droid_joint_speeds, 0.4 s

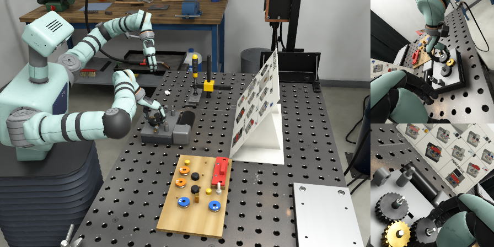R joints 106 37 -73 113 106 -127 153, 490 3 76, 0 0 -100, 98 -21 0, 33, tips 13 15 104, 18 62 105, 3 61 105. L joints 80 92 -38 110 149 -88 1, 467 248 192, 0 0 -100, -36 93 0, 35, tips 13 -16 104, 18 -63 105, 3 -63 105. Torso joints 150. Camera 640 -1135 814, -2 83 -55, 100 -1 -5

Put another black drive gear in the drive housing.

[-0.05, -0.01, -0.03, 0.01, -0.07, 0.02, 0.01, 0.77, 0.000, 0.000, 0.000, 0.000, 0.000, 0.000, 0.000, 0.000, 0.000, 0.00, 0.00, 0.00, 0.00, 0.00, 0.00, 0.00, 0.57, 0.000, 0.000, 0.000, 0.000, 0.000, 0.000, 0.000, 0.000, 0.000, 0.000]
